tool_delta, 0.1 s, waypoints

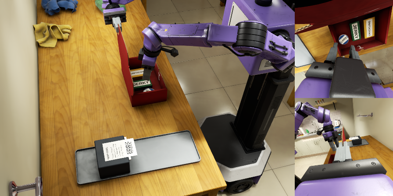R -122 766 1126, 24 0 -97, -97 1 -24, 2. L 0 873 963, -12 99 11, 20 -8 98, 40. Base. Camera 1028, 0 73 69, 100 0 0

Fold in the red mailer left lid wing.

R500501499501500500498 L486456454486510553500 B500500500
